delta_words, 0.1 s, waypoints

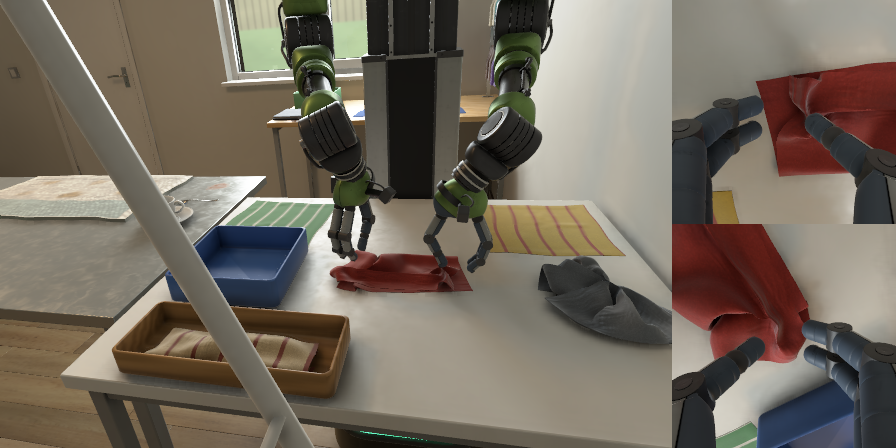R 8 376 702, -4 99 -10, -57 -10 -82, 31, tips 0 -24 146, 12 23 147, -12 23 147. L 194 403 675, -2 99 -10, -96 1 29, 34, tips 0 26 145, 12 -25 147, -12 -25 147. Base. Camera 451, -3 42 91, 100 7 0

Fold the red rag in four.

R left 1 up 13 away 6 tipaway 1 cw 16 tipright 1 open 1t500500500i500501500m500501500 L right 3 up 14 away 2 tipaway 0 open 1t500500501i500500500m500499500 B499500500
